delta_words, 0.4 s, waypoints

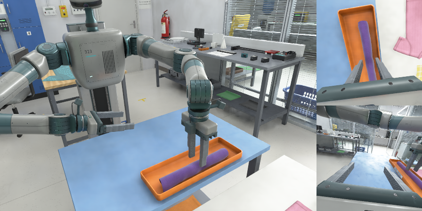R -161 442 803, 85 23 47, 49 0 -87, 115. L 116 506 612, 0 100 0, 51 0 -86, 49. Base. Camera 562, -2 43 90, 100 5 0

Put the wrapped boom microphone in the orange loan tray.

R right 0 tipaway 0 L left 19 up 81 away 50 tipaway 0 open 31 B500500500
